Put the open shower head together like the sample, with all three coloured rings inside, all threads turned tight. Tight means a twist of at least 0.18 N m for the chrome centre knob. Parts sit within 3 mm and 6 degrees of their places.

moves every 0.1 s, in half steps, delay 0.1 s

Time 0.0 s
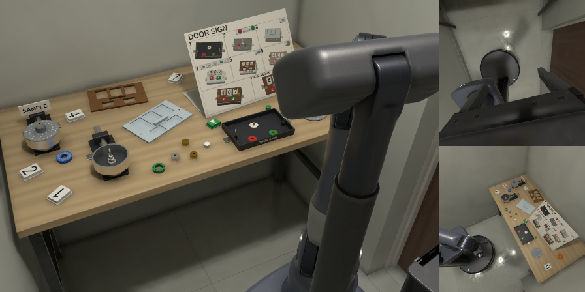C540 R580681471500600500582500557110e555599394

hold
B503499499
B509497498
B518494496
B528491493
B536489491
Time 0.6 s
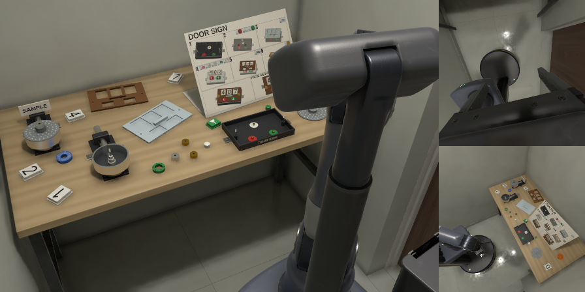C540 R579681478500600500583500556110e553599401

B543486490
B550484488
B555482486
B559481485
B563479485
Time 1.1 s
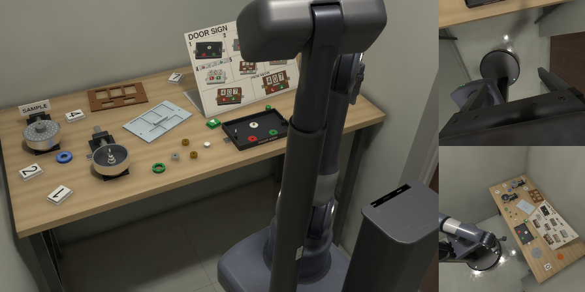C540 R575681505500600500585500552110e546599430

B564479485
B565479484
B564479484
B561480485
B559481486
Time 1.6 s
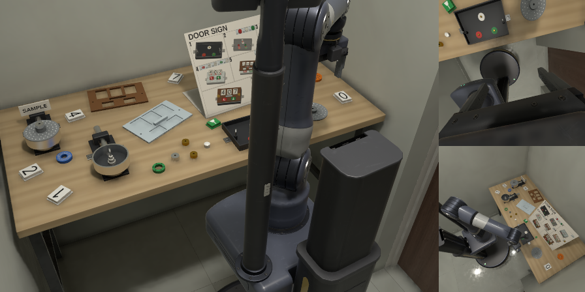C540 R572681540500600500588500547110e538599466

B555482487
B548484489
B541487490
B533489491
B525492494
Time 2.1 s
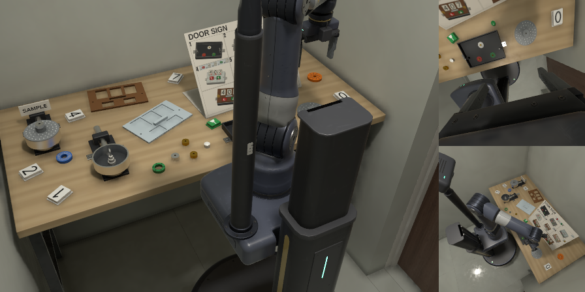C540 R571681565500600500590500543110e535599492

B517495496
B508498498
hold
hold
hold
